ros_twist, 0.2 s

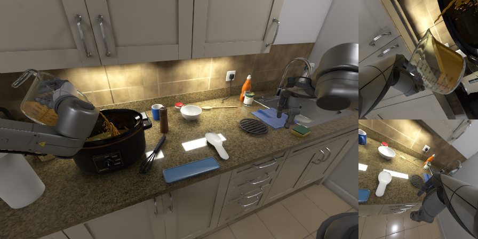R 426 -550 1211, -1 0 -100, 83 -56 -1, 31, tips 13 18 134, 16 84 135, 6 47 80, -11 43 71. L 729 193 1296, 49 87 -6, -85 47 -22, 4, tips 16 -38 135, 23 -52 131, 6 -64 139, -10 -79 132. Base. Camera 140 -36 1497, 78 -32 -53, -38 -92 0

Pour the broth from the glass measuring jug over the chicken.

right_twist: {linear: {x: 0.000, y: 0.000, z: 0.000}, angular: {x: 0.00, y: 0.00, z: 0.00}}
right_gripper: {position: 0.031}
right_thumb: {thumb_x: 0.000, thumb_y: 0.000, thumb_z: 0.000}
right_index: {index_x: 0.000, index_y: 0.000, index_z: 0.000}
right_middle: {middle_x: 0.000, middle_y: 0.000, middle_z: 0.000}
right_ring: {ring_x: 0.000, ring_y: 0.000, ring_z: 0.000}
left_twist: {linear: {x: 0.000, y: 0.000, z: 0.000}, angular: {x: 0.00, y: 0.00, z: 0.00}}
left_gripper: {position: 0.000}
left_thumb: {thumb_x: 0.000, thumb_y: 0.000, thumb_z: 0.000}
left_index: {index_x: 0.000, index_y: 0.000, index_z: 0.000}
left_middle: {middle_x: -0.005, middle_y: 0.014, middle_z: -0.006}
left_ring: {ring_x: 0.000, ring_y: 0.000, ring_z: 0.000}
cmd_vel: {linear: {x: 0.000, y: 0.000}, angular: {z: 0.00}}
